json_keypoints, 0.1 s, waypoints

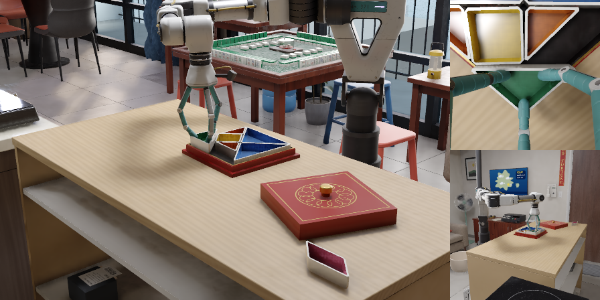R 473 -406 52, 1 3 -100, 91 -41 0, 41, tips 0 -29 200, 23 13 200, -23 11 197. Base. Camera 2136 81 652, -91 -23 -35, -25 97 -1
{"arm": {"points": [471.8, -409.6, 172.1, 445.5, -393.4, 52.2, 501.2, -418.6, 52.1], "thumb": [0.0, -28.7, 200.4], "index": [23.5, 12.7, 200.5], "middle": [-22.7, 11.5, 197.3]}, "base": [0.0, 0.0, 0.000]}

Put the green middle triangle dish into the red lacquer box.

{"arm": {"points": [472.4, -407.5, 160.1, 431.6, -386.6, 40.4, 514.2, -423.3, 39.9], "thumb": [0.0, -34.6, 201.3], "index": [33.7, 7.0, 201.2], "middle": [-47.2, 27.3, 200.4]}, "base": [-0.4, 0.1, 0.000]}
